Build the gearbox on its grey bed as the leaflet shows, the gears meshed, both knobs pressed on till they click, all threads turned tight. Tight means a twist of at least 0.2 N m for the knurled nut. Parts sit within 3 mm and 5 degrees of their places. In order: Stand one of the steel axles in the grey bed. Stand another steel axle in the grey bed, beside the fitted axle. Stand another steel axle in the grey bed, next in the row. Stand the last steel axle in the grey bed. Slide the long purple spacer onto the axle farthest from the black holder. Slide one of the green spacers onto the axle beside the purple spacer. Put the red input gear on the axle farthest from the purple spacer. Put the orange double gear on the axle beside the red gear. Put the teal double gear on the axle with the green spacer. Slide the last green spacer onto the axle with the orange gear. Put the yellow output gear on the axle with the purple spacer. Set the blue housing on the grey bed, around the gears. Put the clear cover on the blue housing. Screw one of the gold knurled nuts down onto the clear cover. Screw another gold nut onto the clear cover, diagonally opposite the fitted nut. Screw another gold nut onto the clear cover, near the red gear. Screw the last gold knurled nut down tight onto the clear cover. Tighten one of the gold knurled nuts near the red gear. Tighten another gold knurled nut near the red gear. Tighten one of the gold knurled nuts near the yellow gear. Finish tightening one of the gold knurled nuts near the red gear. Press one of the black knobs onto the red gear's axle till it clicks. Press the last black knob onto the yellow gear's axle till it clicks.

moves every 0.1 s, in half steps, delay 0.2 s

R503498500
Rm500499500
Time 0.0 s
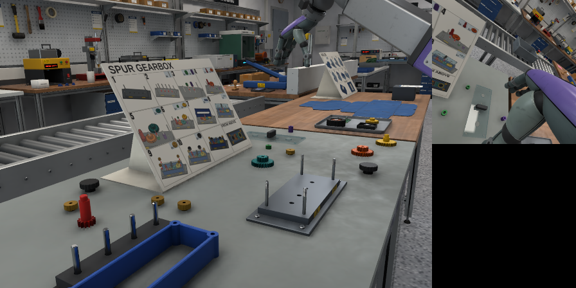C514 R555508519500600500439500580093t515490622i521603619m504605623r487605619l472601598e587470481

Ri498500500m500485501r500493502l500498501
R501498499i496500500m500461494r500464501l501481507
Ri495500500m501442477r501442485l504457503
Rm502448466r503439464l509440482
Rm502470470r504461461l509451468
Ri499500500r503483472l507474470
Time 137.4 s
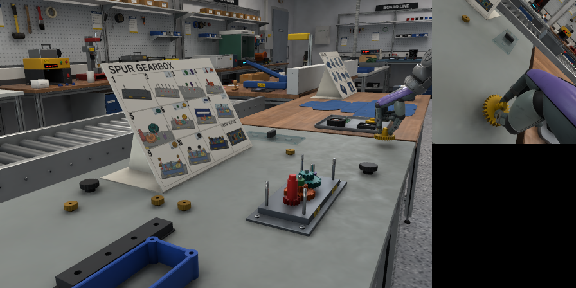C514 R626558511501600500416500554000t515538622i515565623m507534582r491529573l483531563e652513475

R431462421m500499496r500499496l501500496
R431470421499500501500m500499496r500499496l500500497
R430474420m500499496r500500496
R430478420m500499496r500500496
R428480422m500499496
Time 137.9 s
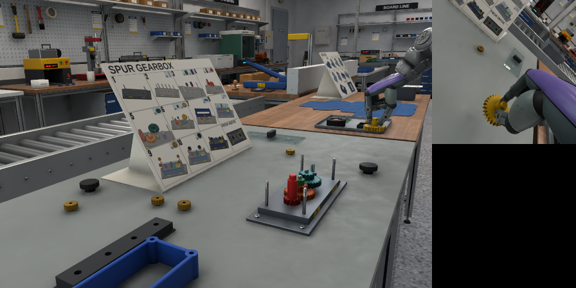C514 R608547491500600500416500554000t515538622i515565623m507533577r491528568l484531557e638504457

R428482419
R428484419m500500497r500501497
R428488419
R428490419
R428490419
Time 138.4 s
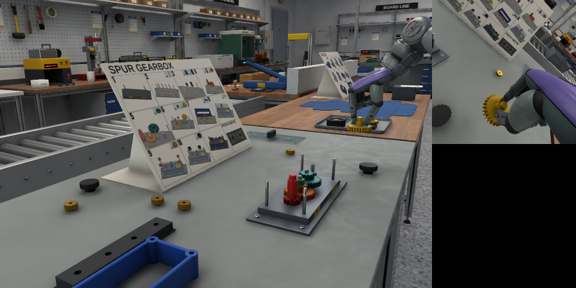C514 R589543469500600500416500554000t515538622i515565623m507532572r492528565l483531556e622500436

R428492419
R428496419
R428498419
R428500419
R430504420
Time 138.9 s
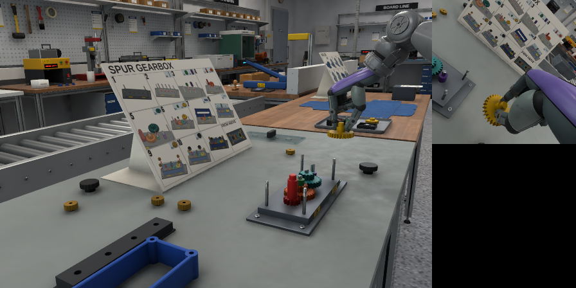C514 R569541448500600500416500554000t515538622i515565623m507532571r492529564l483531556e606500416

R434510424
R440516433
R456522450
R474524470
R491516486
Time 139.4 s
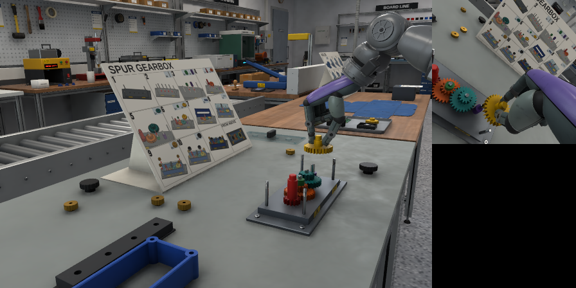C514 R551544428501600500416501554000t515538622i515565623m507532571r492529564l483531556e591502398

hold
R503498500
hold
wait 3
R503500503
hold
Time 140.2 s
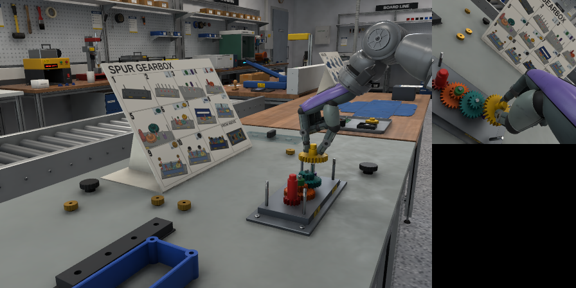C514 R549547425500600500416500554000t515538622i515565623m507532571r492529564l483531556e589505395

hold
hold
R503498500501504501500
R504500498500508503500
R503504497502510504500
R503504497502512504500
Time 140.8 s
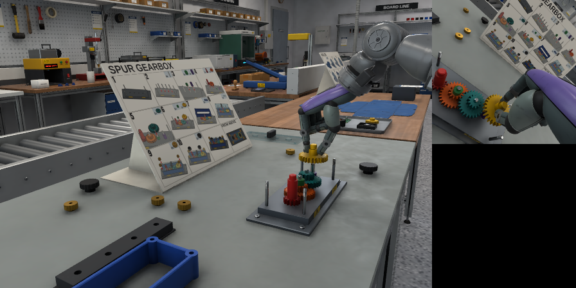C514 R549547426499600500417500556000t515538622i515565623m507532571r492529564l483531556e589506395

R503504497501510501500
R503506500
R500506500
R501504501
R503504500
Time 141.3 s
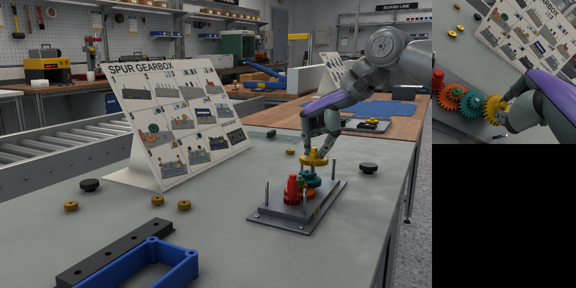C514 R549549425498600501421498562000t515538622i515565623m507532571r492529564l483531556e590508392

hold
R501504499
R500508500
R501510501
R503510500
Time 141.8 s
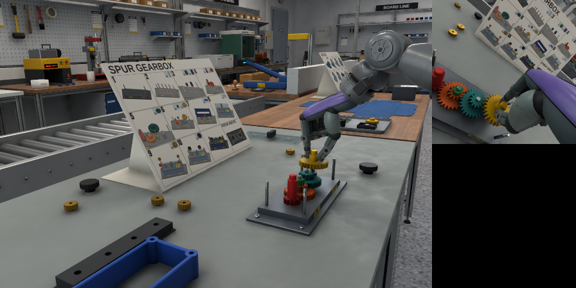C514 R549551425498600501421498562000t515538622i515565623m507532571r492529564l483531556e590509392

R503510500
R501510499
R501506499
hold
hold
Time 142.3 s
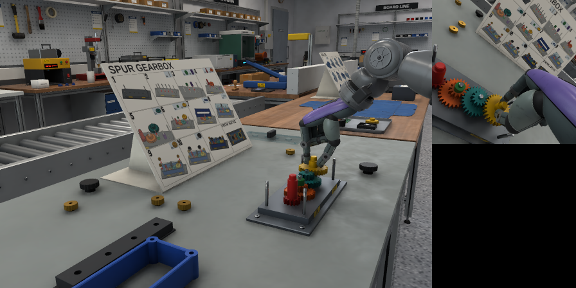C514 R549554425498600501421498562000t515538622i515565623m507532571r492529564l483531556e590511392

R501498501499498501500t502511496i502489498m500500499
R501498501499496501500t500504499i500496500r500500499
R503500500500496500500t500499500i500501500m500500501r500500501l501500500
Rm500500501r499500500l500500499
Rt500500499i500501500r500500499l499500500
Rt500499500i500501500r500500499l500500501
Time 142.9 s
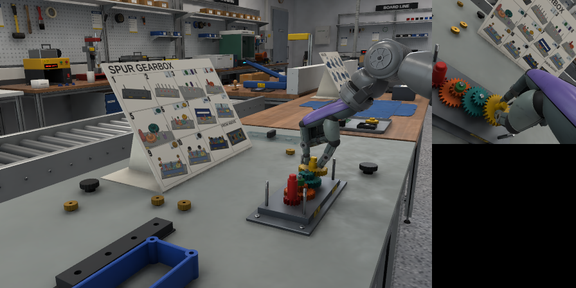C514 R549554425497600500420498560000t515537622i515566623m507532571r492529565l483531556e590512393

Rt500497500i499503500l500500501
Rt501490500i500507500m500501503r500500503l501499504
Rt501490500m500502506r500499505l500500508
Rt500492500i500503500m500501506r500502509l500500506
Ri500499500m500500508l499501509
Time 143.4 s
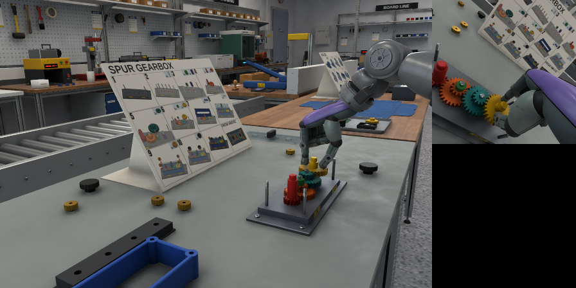C514 R549554425498600501420498560006t515531622i515571623m507533573r492528567l483531558e590512393

R501492501i500498500m500501507r500501504l500501505
R501472501t500499500i500498500m500501506r499502504l500501506
R497456494t500498500i500499500r499501503l500501502
R482454478t500495500i500504500m499502503l500501502
R463460460t500492500i500508500r500500501l500501502
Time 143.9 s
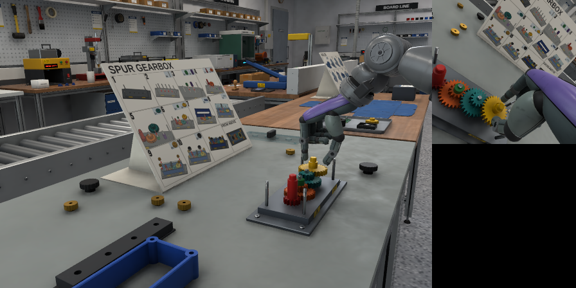C514 R549551425498600501420498560013t515525622i515571623m507534584r491531576l482532568e590510393

R444468439t500489500i500510500
R430476423500498500500t500488500i500511499
R424484417t500488500i500511499m500500501l500500501
R422488419t500489500i500511498l500500501
R424492417t500489500i500511498
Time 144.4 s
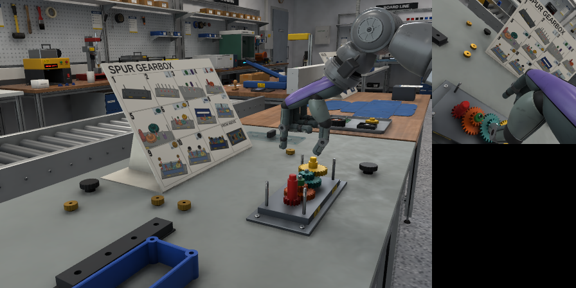C514 R535542410498600501420498559032t515512622i515583623m506536586r491531578l482532570e580502383

R424496417499498499500t500489500i500511498
R425498419t500489500i500510498
R424498420499496501500
R425502419
R424504417499498501500
